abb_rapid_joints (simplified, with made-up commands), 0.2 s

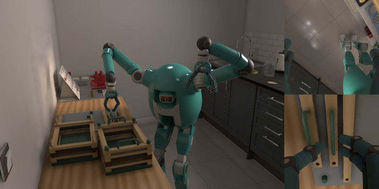R joints 44 132 -34 145 107 -55 90, 281 -358 899, 1 -2 -100, 68 -74 2, 24, tips 0 -21 145, 12 20 146, -12 20 147. L joints 140 92 -77 103 -58 115 -41, 398 313 1169, 0 0 -100, 0 -100 0, 126, tips 0 75 145, 12 -74 147, -12 -74 147. Torso joints 412. Base. Camera 1659 639 1552, -84 -45 -31, -47 88 -2
T_ROB_R: MoveAbsJ [43.6,132.1,-34.1,144.8,107.3,-54.6,90.1], v10, fine, tool0;
T_ROB_R: g_MoveTo 24.0;
T_ROB_R: Set_thumb [0.0,-21.2,145.3];
T_ROB_R: Set_index [11.5,20.0,146.4];
T_ROB_R: Set_middle [-11.5,19.8,146.8];
T_ROB_L: MoveAbsJ [139.6,91.8,-76.8,103.1,-58.0,114.8,-41.1], v10, fine, tool0;
T_ROB_L: g_MoveTo 126.1;
T_ROB_L: Set_thumb [0.0,75.1,145.4];
T_ROB_L: Set_index [11.5,-74.1,146.5];
T_ROB_L: Set_middle [-11.5,-74.1,146.5];
Set_torso [412.2];
Set_base [0.0,0.0,0.0];

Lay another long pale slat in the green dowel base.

T_ROB_R: MoveAbsJ [37.1,130.3,-33.7,144.7,101.1,-50.0,92.4], v150, fine, tool0;
T_ROB_R: g_MoveTo 24.1;
T_ROB_R: Set_index [11.5,20.2,146.4];
T_ROB_R: Set_middle [-11.5,19.4,146.7];
T_ROB_L: MoveAbsJ [139.5,91.8,-76.9,103.2,-58.0,114.7,-41.0], v10, fine, tool0;
